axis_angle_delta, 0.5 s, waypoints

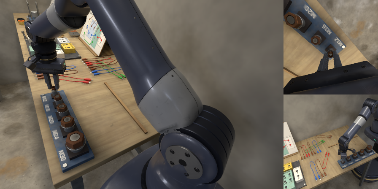R 634 109 72, 1 0 -100, 55 83 1, 18. Base. Camera 14 225 483, 55 -59 -59, -65 -75 15

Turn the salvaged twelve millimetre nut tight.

position: 0.0 0.0 0.0; rotation: 0.01 0.00 -1.00 59.2; gripper: 0.0
